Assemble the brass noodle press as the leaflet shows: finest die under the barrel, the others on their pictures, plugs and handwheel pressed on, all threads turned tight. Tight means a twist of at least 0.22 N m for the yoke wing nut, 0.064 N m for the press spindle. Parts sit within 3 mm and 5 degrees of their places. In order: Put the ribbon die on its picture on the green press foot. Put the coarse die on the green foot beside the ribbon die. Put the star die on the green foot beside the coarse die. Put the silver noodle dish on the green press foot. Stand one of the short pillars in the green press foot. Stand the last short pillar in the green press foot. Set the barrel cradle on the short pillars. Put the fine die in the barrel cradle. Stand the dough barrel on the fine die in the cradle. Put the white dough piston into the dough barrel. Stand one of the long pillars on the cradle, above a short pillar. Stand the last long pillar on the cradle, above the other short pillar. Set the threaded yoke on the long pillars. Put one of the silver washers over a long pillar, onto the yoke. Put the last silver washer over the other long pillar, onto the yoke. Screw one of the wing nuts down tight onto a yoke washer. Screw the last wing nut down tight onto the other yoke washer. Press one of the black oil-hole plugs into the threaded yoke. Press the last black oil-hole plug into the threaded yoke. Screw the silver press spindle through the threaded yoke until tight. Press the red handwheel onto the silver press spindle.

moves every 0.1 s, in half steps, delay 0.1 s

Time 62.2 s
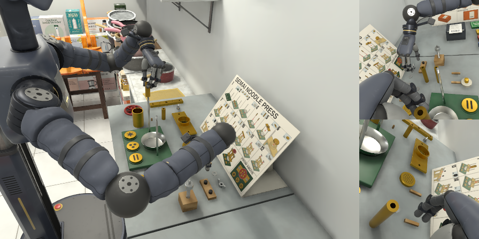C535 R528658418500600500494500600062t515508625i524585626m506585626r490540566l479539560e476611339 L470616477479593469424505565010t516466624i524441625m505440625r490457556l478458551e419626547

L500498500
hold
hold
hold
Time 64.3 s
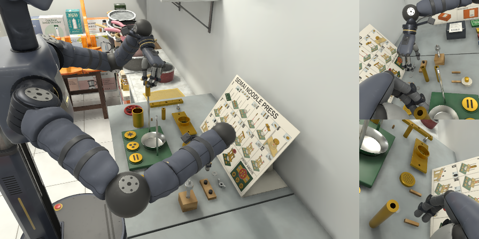C535 R528658418500600500494500600062t515508625i524585626m506585626r490540566l479539560e476611339 L470615477479594472424503565010t515466624i524441625m505440625r490457556l478458551e420625547

L499508499501500499500
L500508500
L500506500
hold
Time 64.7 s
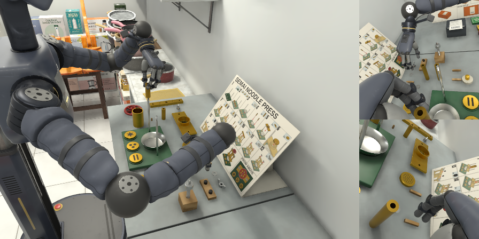C535 R528658418500600500494500600062t515508625i524585626m506585626r490540566l479539560e476611339 L470617477480594472424503565010t515466624i524441625m505440625r490457556l478458551e420626547

hold
L499524501
L499550501
L499568501
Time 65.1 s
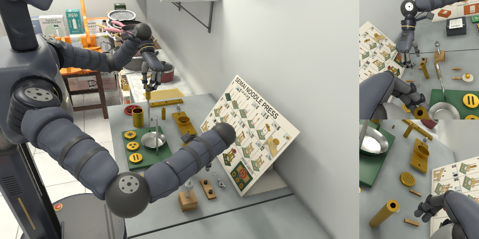C535 R528658418500600500494500600062t515508625i524585626m506585626r490540566l479539560e476611339 L470621477480594472424503565010t515466624i524441625m505440625r490457556l478458551e419627548

L500572500
L500576500
L500576500
L499576501
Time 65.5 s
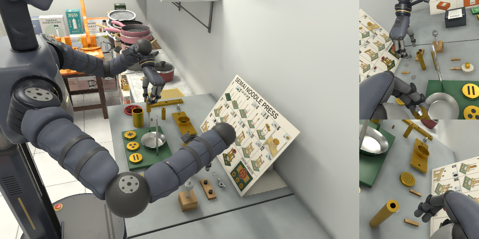C535 R528658418500600500494500600062t515508625i524585626m506585626r490540566l479539560e476611339 L470637477480594472424503565010t515466624i524441625m505440625r490457556l478458551e411635547

L499576501
L499576501
L500576500
L499568499
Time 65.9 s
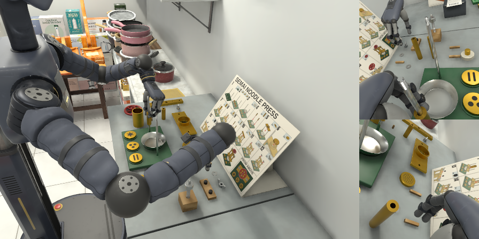C535 R528658418500600500494500600062t515508625i524585626m506585626r490540566l479539560e476611339 L470653477479594472424503565010t515466624i524441625m505440625r490457556l478458551e404642547

L499556499
L499540501
L499524501
L500510500
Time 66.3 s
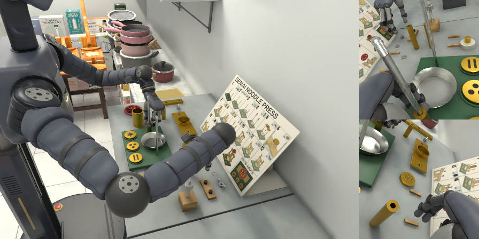C535 R528658418500600500494500600062t515508625i524585626m506585626r490540566l479539560e476611339 L470664477480594472424503565010t515466624i524441625m505440625r490457556l478458551e399646545

hold
hold
L501500501500500500500
hold
hold
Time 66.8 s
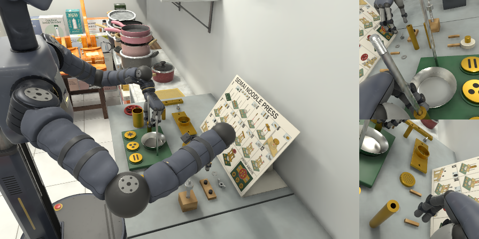C535 R528658418500600500494500600062t515508625i524585626m506585626r490540566l479539560e476611339 L470664477480594472424504565010t515466624i524441625m505440625r490457556l478458551e398646545

hold
L500500500
hold
hold
hold
Lt502481493m500511495
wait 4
L500502500t501489497i499505499m500506498
L499504499t500499500i500501500m500501500
L497506500500500503500t500501500i500499500m500499500
Lt500502500i500498500m500497500
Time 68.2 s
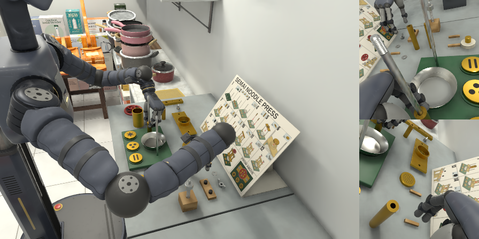C535 R528658418500600500494500600062t515508625i524585626m506585626r490540566l479539560e477611339 L470664477480594472424504565012t515467625i524440626m505440626r490457556l478458551e398646545

Lt500503500i500497500m500496500
Lt500507500i500493500m500493500r500501502l500500501
L500502500t500509500i499491500m500490500r500502504
Lm501494500r500501503l501502505
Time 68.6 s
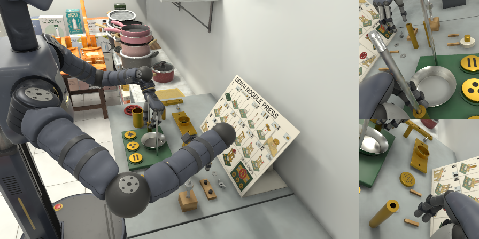C535 R528658418500600500494500600062t515508625i524585626m506585626r490540566l479539560e476611339 L470665477479594472424503565024t515472625i524434626m506433626r490458557l478458552e398647545

Lr500501506l500501503
Lt500501500l501503504
Lr500500504l501502503
Lr500500502l501501504
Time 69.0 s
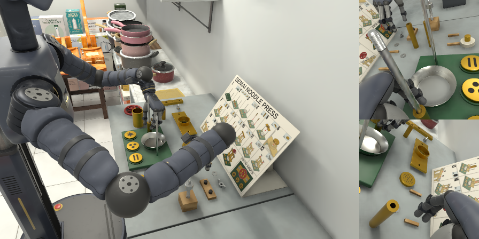C535 R528658418500600500494500600062t515508625i524585626m506585626r490540566l479539560e476611339 L470665477479594472424502565034t515477625i523429626m506429626r490459563l478461556e398647545

Lr500500502l500500502
L500498500l500499501
L500488500
L500468500
L500442503500494500500
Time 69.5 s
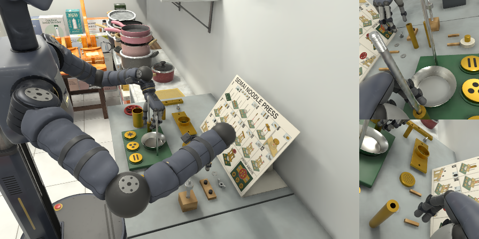C535 R528658418500600500494500600062t515508625i524585626m506585626r490540566l479539560e476611339 L470664477479594472424503565034t515477625i523429626m506429626r490459565l478461559e399646545

L502414507499482501500
L510416531495470503500
L525452571490458505500
L537490603489450506500
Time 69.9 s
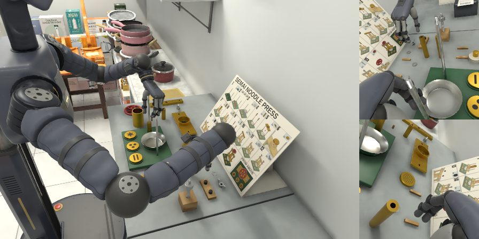C535 R528658418500600500494500600062t515508625i524585626m506585626r490540566l479539560e476611339 L471649479482593468417503555034t515477625i523429626m506429626r490459565l479461559e401642548

L540508617490450508500
L540514611492452506500
L535520599493456505500
L525528574495468503500
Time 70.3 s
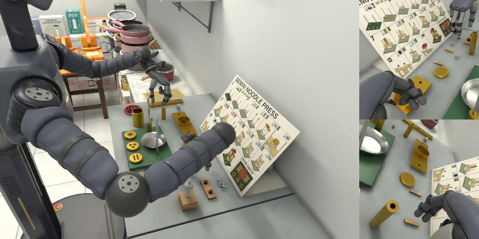C535 R528658418500600500494500600062t515508625i524585626m506585626r490540566l479539560e476611339 L480648502491590456402501522034t515477625i523429626m506429626r490459565l479461559e392639554

L513538539497484503500
L503534511
L501518499
L500504497
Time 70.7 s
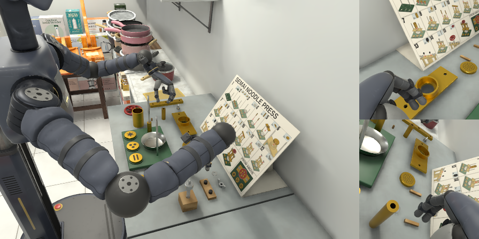C535 R528658418500600500494500600062t515508625i524585626m506585626r490540566l479539560e476611339 L483655512496588453400499507034t515477625i523429626m506429626r490459565l479461559e388640554

hold
hold
L501520501
L501538501
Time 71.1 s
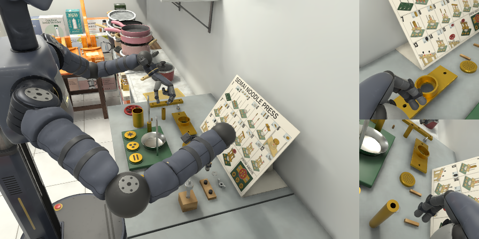C535 R528658418500600500494500600062t515508625i524585626m506585626r490540566l479539560e476611339 L483656512496588453400500507034t515477625i523429626m506429626r490459565l479461559e388641554

L500544500
L500538500501498499500
L500536500
L500532500
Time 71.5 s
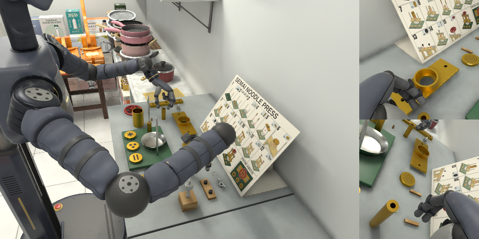C535 R528658418500600500494500600062t515508625i524585626m506585626r490540566l479539560e476611339 L484664512497588453400500507034t515477625i523429626m506429626r490459565l479461559e386643553

L500518500
hold
hold
L499500499
Lt500495500i500505500m500505500
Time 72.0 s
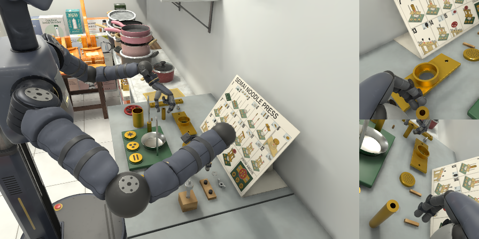C535 R528658418500600500494500600062t515508625i524585626m506585626r490540566l479539560e476611339 L484668512497589454400500506034t515477625i523429626m506429626r490459565l479461559e385645552

L500500500t500494500i500506500m500506500
Lt500494500i500506500m500506500
Lt500495500i500507500m500506500
Lt500495500i500506500m500506500
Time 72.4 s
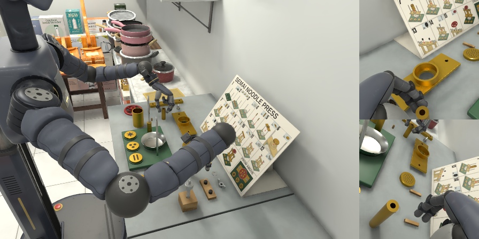C535 R528658418500600500494500600062t515508625i524585626m506585626r490540566l479539560e476611339 L484669512497589454400500506021t515471625i523436626m506435626r490459565l479461559e385645552

Lt500495500i500507500m500506500
Lt500500499i500502499m500506499
Lt500495498i500504498m500503498
Lt501486495i499506497m499505497r500500498l500500498
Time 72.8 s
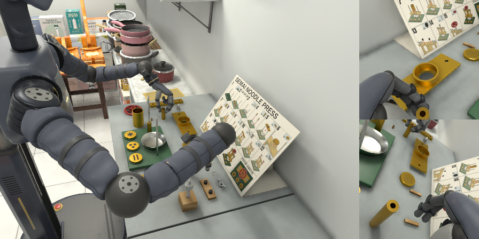C535 R528658418500600500494500600062t515508625i524585626m506585626r490540566l479539560e476611339 L484668512497589454400500506015t515470625i524441626m507441626r490459565l479461559e385645552

Lt502480494i499508498m499506497r500500497l501500497
L500496500i499508498m499507497
L500476500i498509497r500500497l501499497
L500450500i498510496m500508496r500500497
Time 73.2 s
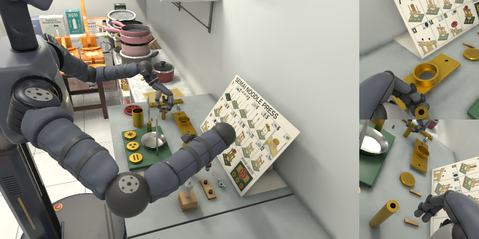C535 R528658418500600500494500600062t515508625i524585626m506585626r490540566l479539560e476611339 L484668512497589454400500506011t515466624i524441626m506440625r490459563l479461556e385645552

L500424500m500509496l500500498
L500404497501500499500t502482494r500499497l500500498
L499388486l500499498
L498382466503500500500r500499497l500499498
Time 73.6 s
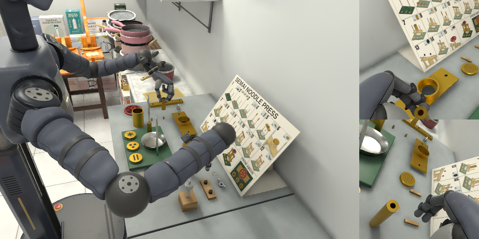C535 R528658418500600500494500600062t515508625i524585626m506585626r490540566l479539560e477611339 L484651511498589454400501506011t515467624i524442625m506440625r490459559l479460553e388640554

L498398434504500498500l500499498
L498422401506500500500
L497442381506500500500t503481494r500499499l500499499
L496450376504498498500
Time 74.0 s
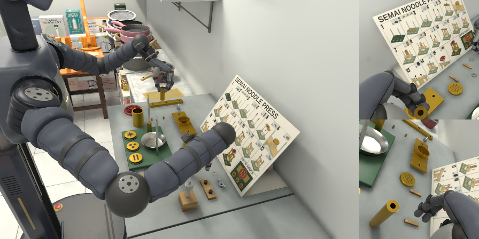C535 R528658418500600500494500600062t515508625i524585626m506585626r490540566l479539560e477611339 L483631495498590457400501506011t515467624i524442625m506440625r490458557l478459551e401634554

L496452376503498497500
L496452376504500498500
L496452376504500498500
L496452376505500497500
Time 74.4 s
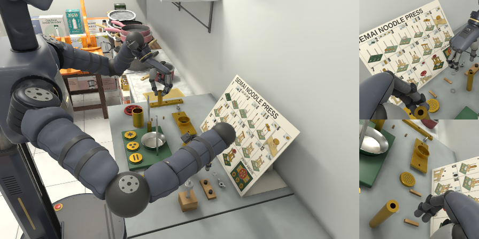C535 R528658418500600500494500600062t515508625i524585626m506585626r490540566l479539560e477611339 L483621469500592460400502505010t515466624i524441625m506440625r490458556l478458551e421630543

L495454383e584446425
L496460394504500498500e569424447
L497482425i497510496e543432474
L498502458e518456495
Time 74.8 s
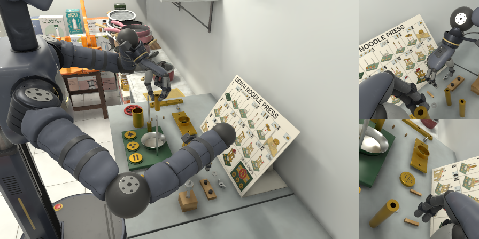C535 R528658418500600500494500600062t515508625i524585626m506585626r490540566l479539560e477611339 L482612444502593464400504505010t515466624i524441625m506440625r490458556l478458551e439618528

L499508486e503482505
hold
L499500501
hold
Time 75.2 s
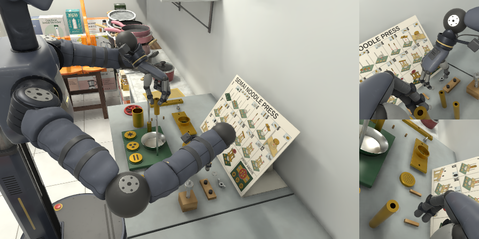C535 R528658418500600500494500600062t515508625i524585626m506585626r490540566l479539560e477611339 L482614441501593463400503505011t515466624i523441625m506440625r490458556l478458551e442612528

L500500500501498499500
L500502500503498500500
L500506500503500503500e502486504
L500508500e499482510
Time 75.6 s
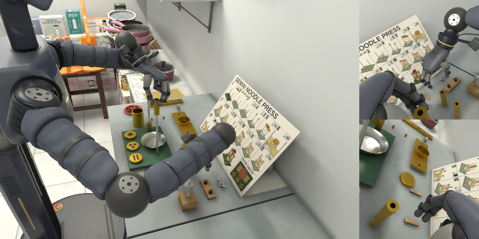C535 R528658418500600500494500600062t515508625i524585626m506585626r490540566l479539560e477611339 L482614441502594465400503504011t515466624i523441625m506440625r490458556l478458551e442612527

L499508501501500501500e499480510
L497508500501500501500
L499508499
L500508500
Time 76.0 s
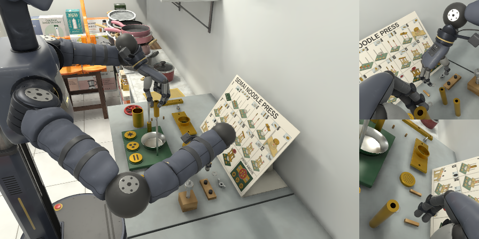C535 R528658418500600500494500600062t515508625i524585626m506585626r490540566l479539560e477611339 L482616441500594466400502504011t515466624i523441625m506440625r490458556l478458551e442609529

L500508500
hold
hold
hold
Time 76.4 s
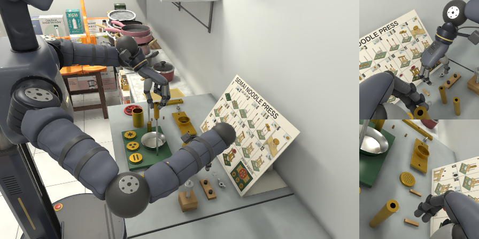C535 R528658418500600500494500600062t515508625i524585626m506585626r490540566l479539560e477611339 L482618441500594466400502504011t515466624i523441625m506440625r490458556l478458551e441610529

L499524501
L499550501
L500566500
L500572500
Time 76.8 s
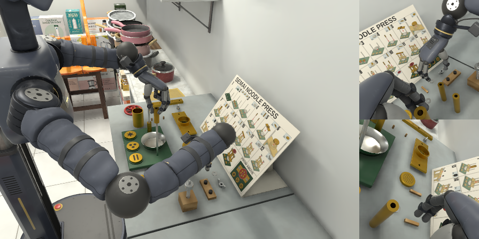C535 R528658418500600500494500600062t515508625i524585626m506585626r490540566l479539560e476611339 L482625441500594466400502504011t515466624i523441625m506440625r490458556l478458551e440614530

L499576499
L499576501
L499576501e474536511
L499576501500502500500
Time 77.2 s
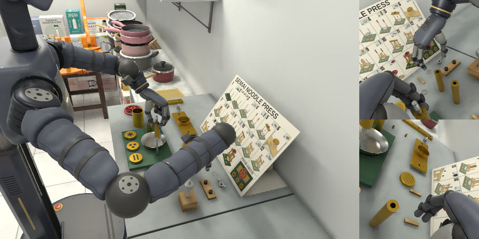C535 R528658418500600500494500600062t515508625i524585626m506585626r490540566l479539560e476611339 L482641441500594466400502504011t515466624i523441625m506440625r490458556l478458551e435624532

L499576501
L500574500
L500566500
L499556501
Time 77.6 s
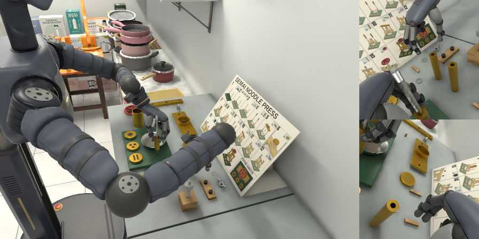C535 R528658418500600500494500600062t515508625i524585626m506585626r490540566l479539560e476611339 L482656441500594466400502505011t515466624i523441625m506440625r490458556l478458551e429631533

L499540501
L500526500
L500512500
hold
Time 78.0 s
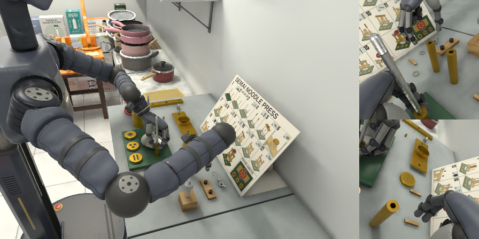C535 R528658418500600500494500600062t515508625i524585626m506585626r490540566l479539560e476611339 L482665441500594465400502505011t515466624i523441625m506441625r490458556l478458551e426636533

hold
L500500500500500500500
hold
hold
hold
L500500500
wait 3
Lt501482494
L500502500t500491497i499505498m500504498
L500504500t500501500i500499500m500499500
Lt500502500i500498500m500498500
